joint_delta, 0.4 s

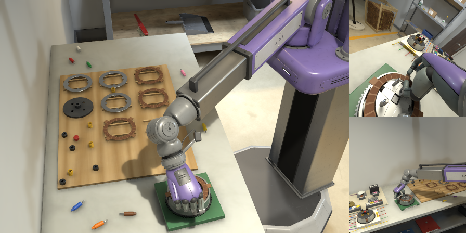R joints -23 81 193 43 -72 -72, 632 386 913, -12 9 -99, 6 99 8, 4, tips 17 27 105, 19 59 104, 7 33 70, -8 28 64, -17 31 57. Torso joints 705. Base. Camera 977 974 1847, -32 -67 -67, -90 43 0

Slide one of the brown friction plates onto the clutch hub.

R500496501500502498496t499502498i501495497m500500500r500500499l501500501 B500500500
